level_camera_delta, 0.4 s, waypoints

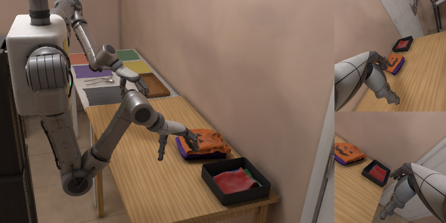R 57 713 1138, 14 99 6, 93 -15 34, 104, tips 9 -10 133, 25 109 136, 6 112 135, -12 113 131. L -130 735 1625, 17 98 -6, -92 18 34, 93, tips 10 4 134, 25 -106 136, 7 -106 136, -12 -106 132. Base. Camera 1747, 2 44 90, 100 -4 0

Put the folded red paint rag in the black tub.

R500501497499500500500t500500500i500502500m500500500r500499501 L501500498500500500510t499506499i499494499m500493500r500494500 B501500500
